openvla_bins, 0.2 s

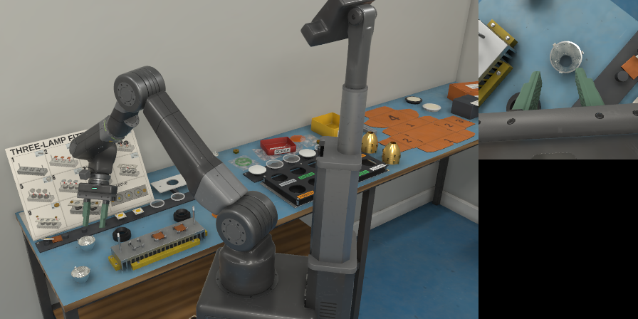R -448 197 1594, -9 99 -10, -98 -7 17, 44. Base. Camera 975, -1 -89 -46

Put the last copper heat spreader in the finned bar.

99 129 132 129 181 156 102 128 128 128
